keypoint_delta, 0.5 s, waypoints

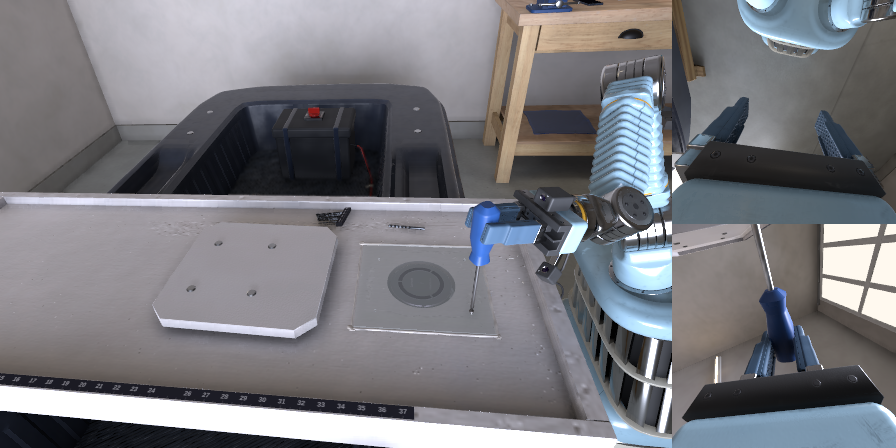R 173 349 459, -95 -18 -27, 27 -1 -96, 29. L 798 337 517, 0 100 0, 99 0 -13, 94. Camera 1298, -4 59 81, 100 7 0

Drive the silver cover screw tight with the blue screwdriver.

R476501544547502379547502442 L500500500500500500500500500
